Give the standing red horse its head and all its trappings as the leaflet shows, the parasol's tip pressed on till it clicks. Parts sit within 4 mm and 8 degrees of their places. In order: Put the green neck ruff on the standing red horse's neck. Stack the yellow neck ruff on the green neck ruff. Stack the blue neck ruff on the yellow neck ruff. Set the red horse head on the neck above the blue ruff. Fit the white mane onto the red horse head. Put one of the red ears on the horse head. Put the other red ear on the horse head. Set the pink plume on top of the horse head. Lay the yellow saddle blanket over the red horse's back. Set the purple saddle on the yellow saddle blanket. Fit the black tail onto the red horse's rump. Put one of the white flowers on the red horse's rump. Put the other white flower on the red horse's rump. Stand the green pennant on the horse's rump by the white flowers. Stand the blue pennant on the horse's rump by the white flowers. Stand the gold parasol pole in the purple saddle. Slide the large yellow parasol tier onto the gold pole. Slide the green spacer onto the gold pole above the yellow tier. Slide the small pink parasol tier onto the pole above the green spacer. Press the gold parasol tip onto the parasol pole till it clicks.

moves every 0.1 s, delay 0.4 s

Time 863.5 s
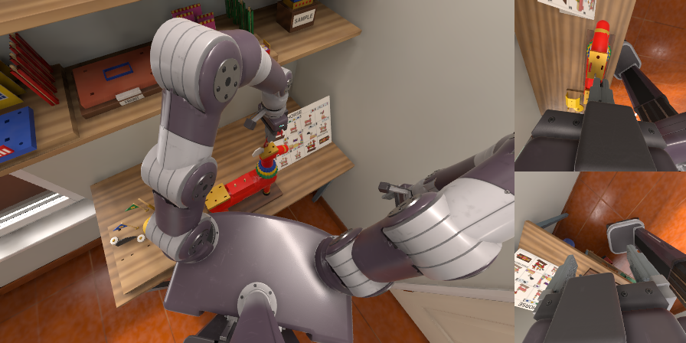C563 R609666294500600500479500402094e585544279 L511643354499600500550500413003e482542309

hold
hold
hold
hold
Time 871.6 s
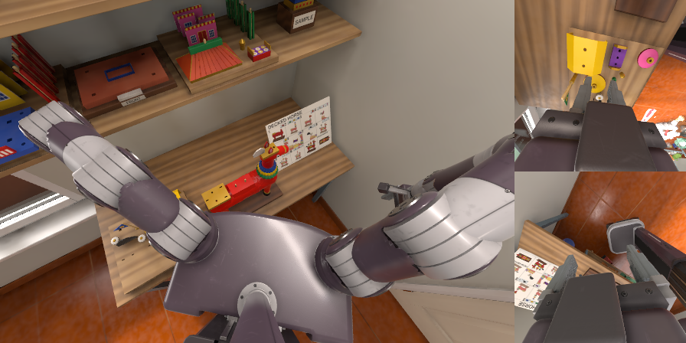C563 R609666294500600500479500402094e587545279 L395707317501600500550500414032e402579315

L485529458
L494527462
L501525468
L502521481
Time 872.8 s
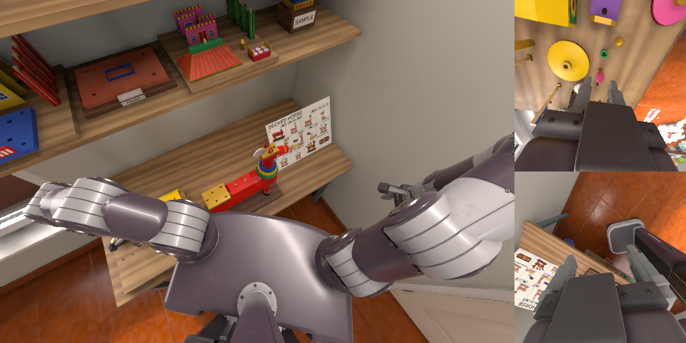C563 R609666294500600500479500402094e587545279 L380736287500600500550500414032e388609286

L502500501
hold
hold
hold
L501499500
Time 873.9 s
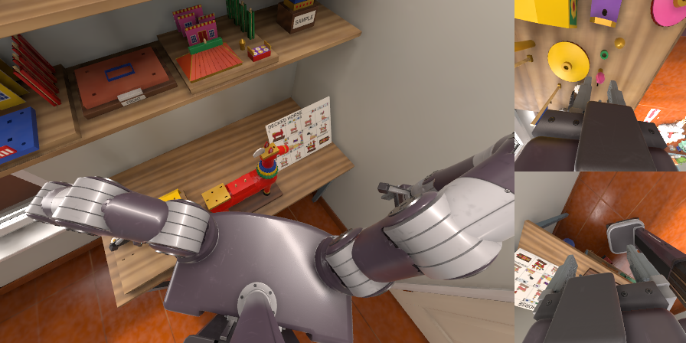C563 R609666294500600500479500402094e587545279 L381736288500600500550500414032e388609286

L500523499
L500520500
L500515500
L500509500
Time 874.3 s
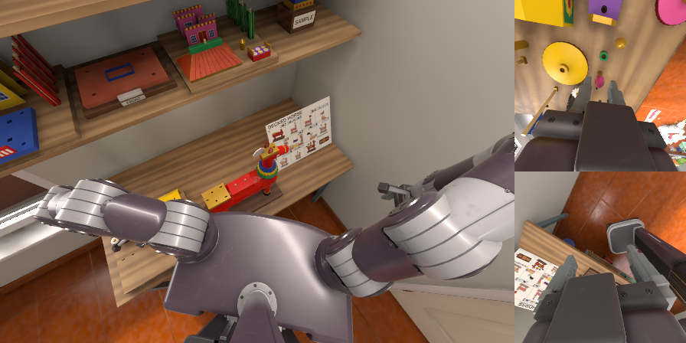C563 R609666294500600500479500402094e587545279 L380742287501600500550500414032e388614286

L500504500
hold
hold
L500499500500500501483
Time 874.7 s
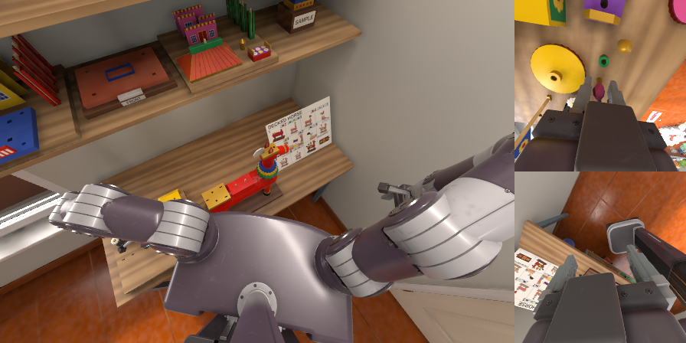C563 R609666294500600500479500402094e587545279 L381750287501600500550500414032e388622286

hold
hold
hold
hold
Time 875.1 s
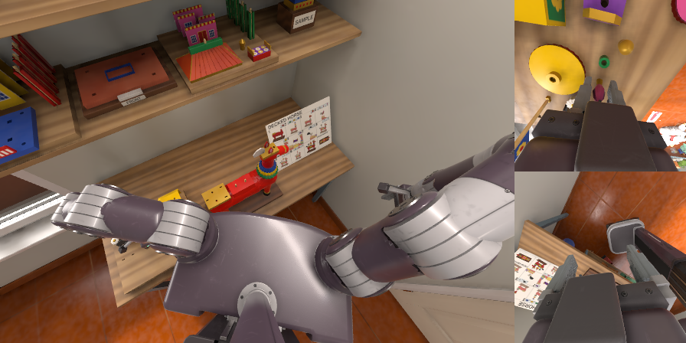C563 R609666294500600500479500402094e587545279 L380751287500600500550500414032e388624286

L501494500
L501487500
L501484499
L501486499
L501492500
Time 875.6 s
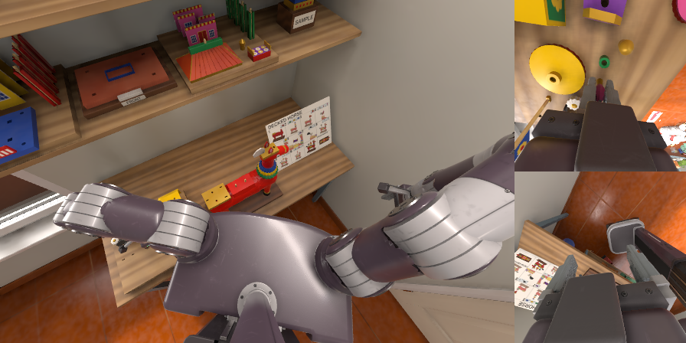C563 R609666294500600500479500402094e587545279 L380750287500600500550501414019e389624286

L501497500
hold
hold
L501491501
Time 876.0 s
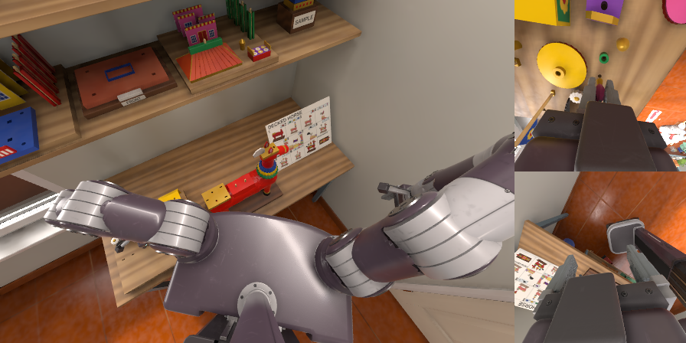C563 R609666294500600500479500402094e587545279 L380745287499600501550501414019e389618286

L503482504
L508471514
L514464524
L519462531500500499500
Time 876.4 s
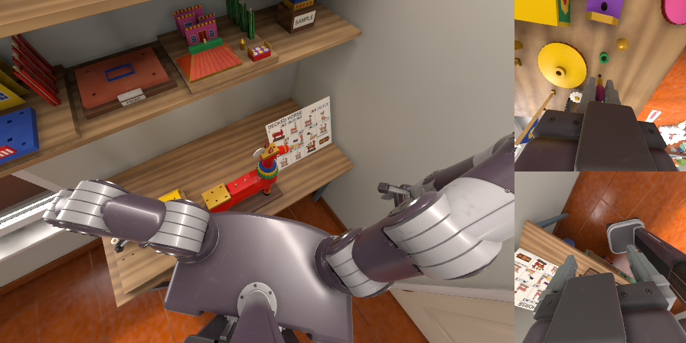C563 R609666294500600500479500402094e587545279 L381744287500600500550500414019e389618286

L523462534
L525463534
L528464534
L531466533
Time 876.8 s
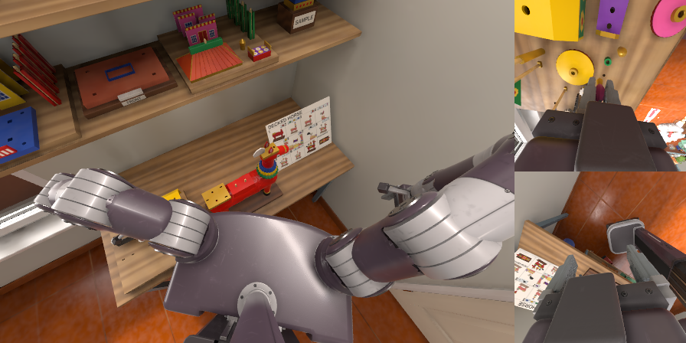C563 R609666295500600500479500402094e587545280 L384731295499600500551501414019e393607291

L533467531
L535467530
L536467528
L539467526
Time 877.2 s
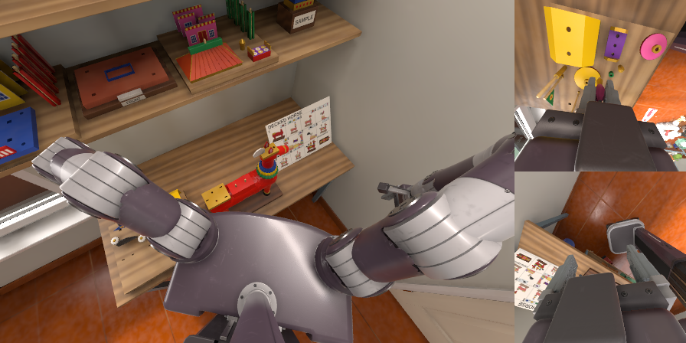C563 R609666294500600500479500402094e587545279 L394716309499600500551500414019e402591303

Re499500500 L540468523e526467526
L541469521
L542469520
L543469518
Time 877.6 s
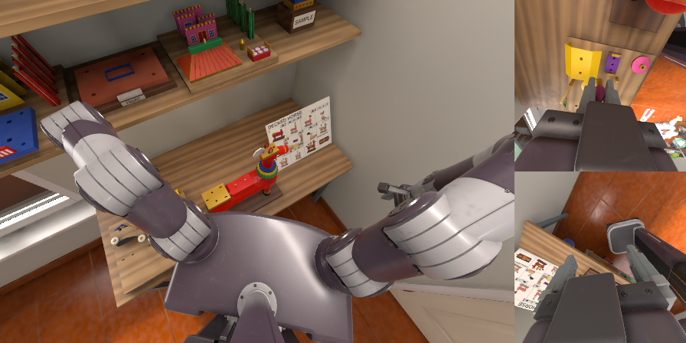C563 R609666294500600500479500402094e587545279 L408701322499600500551500414019e415577313

L544467516
L544467514
L544467513500500498500
L544467513
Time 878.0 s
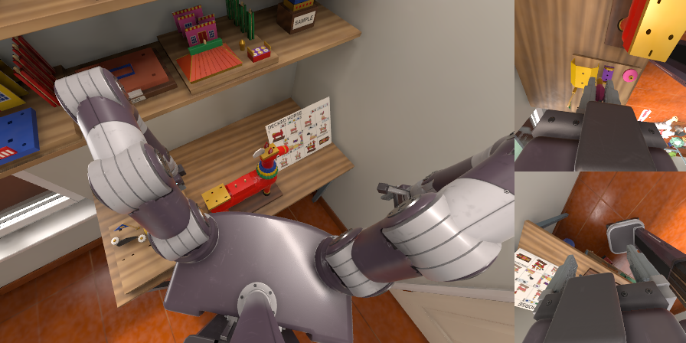C563 R609667294500600500479500402094e586545279 L424688331499600500551500414019e430563319

L544466513
L543467512
L544466512
L545466512
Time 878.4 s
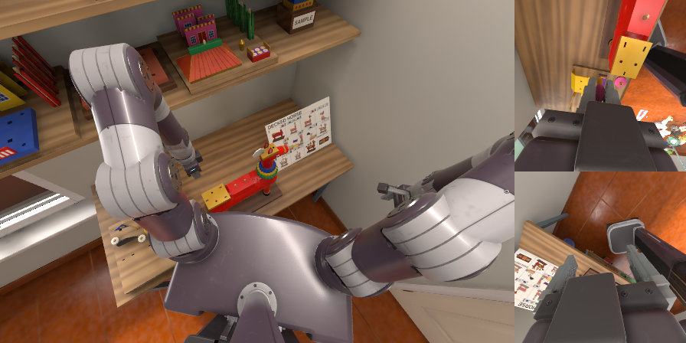C563 R609667294500600500479500402094e586545279 L442674337499600500551501414019e446552316

L544467511500501498500
L544467511
L544466511
L544468511
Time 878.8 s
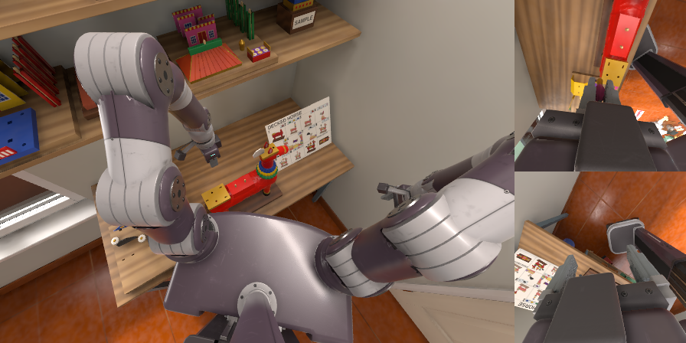C563 R609667294500600500479500402094e586545279 L461660343499600500551501414019e459543308

L545470512
L548476514
L550485516
L550497518
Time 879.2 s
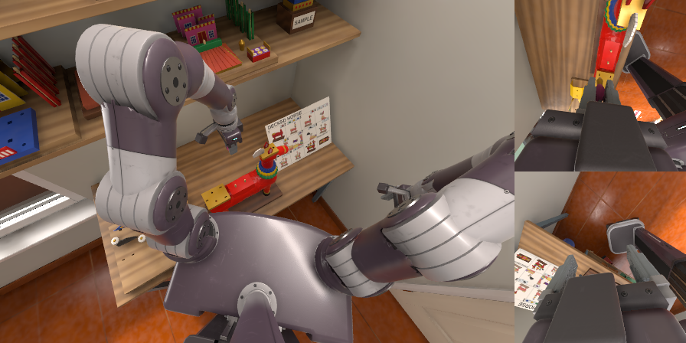C563 R609667294500600500479500402094e586545279 L479646348499600500550501414019e465539301

L549508518
L540521516
L530531514
L516530508
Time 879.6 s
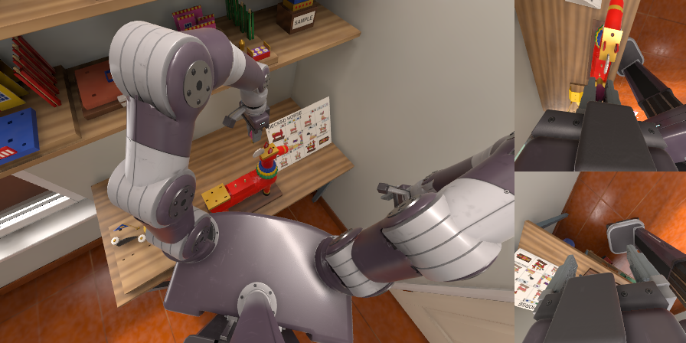C563 R609667294500600500479500402094e586545279 L500637354499600500550500414019e473539303

L506522503
L500511500
hold
L499500499
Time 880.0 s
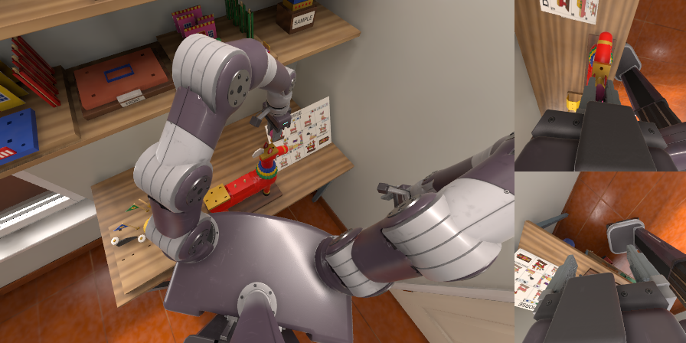C563 R609667294500600500479500402094e585545279 L515647360499600499550500414019e484548312

hold
hold
hold
L497499499
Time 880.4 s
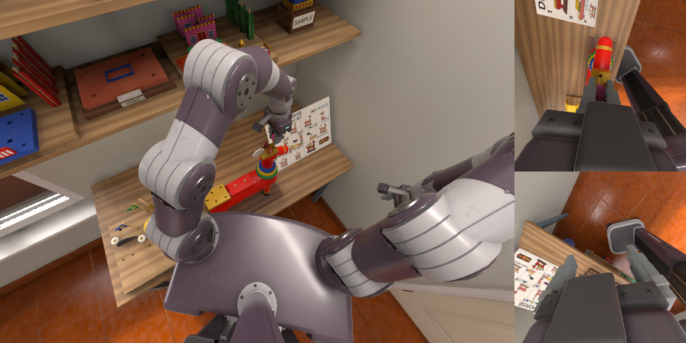C563 R609667294500600500479500402094e586545279 L516652361500600500550500413019e486551315

hold
L497499498
hold
hold
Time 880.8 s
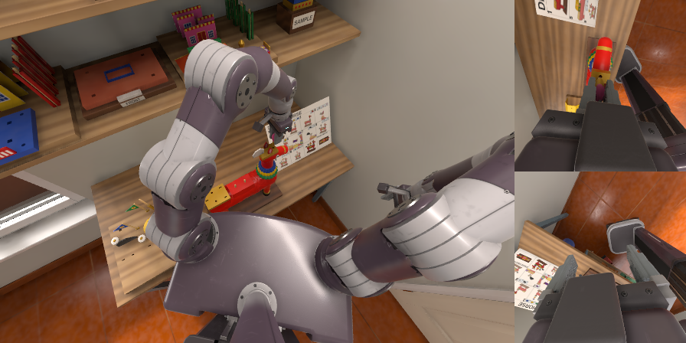C563 R609667294500600500479500402094e586545279 L516652361500600500550500413019e486551315

hold
hold
hold
hold
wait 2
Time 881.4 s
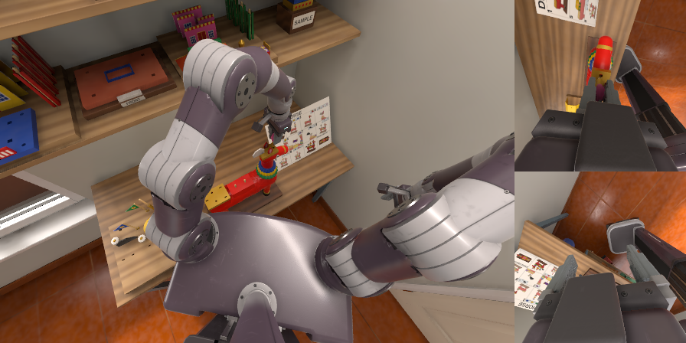C563 R609667294500600500479500402094e586545279 L516652361500600500550500413019e486551315

L499501499
L500503498
L500504498
L499504498
L499504499
L499504499
L498504499
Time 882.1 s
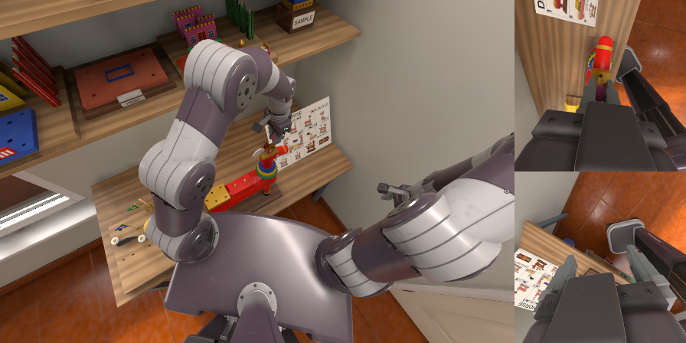C563 R609667294500600500479500402094e586545279 L516653361500600500550500413019e486551315

L498504499
L499505499
L499505499
L499504499
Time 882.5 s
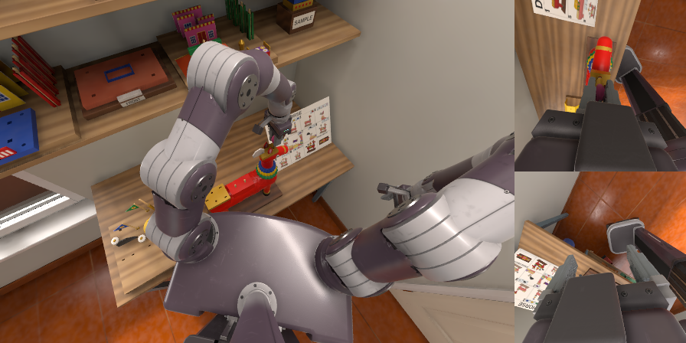C563 R609667294500600500479500402094e586545279 L516655360500600500550500413019e487552316

L498503499
hold
L498500499
hold
